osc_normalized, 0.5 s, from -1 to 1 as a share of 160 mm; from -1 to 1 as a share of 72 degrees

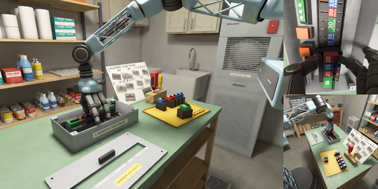R 818 130 95, -10 4 -99, -97 20 11, 40, tips 0 -34 176, 30 95 176, 0 29 176, -30 98 175. Camera 252 626 424, 47 -82 -31, -86 -50 1

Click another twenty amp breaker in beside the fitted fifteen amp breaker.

[0.002, 0.000, -0.066, 0.000, 0.000, 0.000, 0.68, 0.000, 0.000, 0.000, 0.000, 0.000, 0.000, 0.000, -0.009, -0.017, 0.000, 0.000, 0.000]
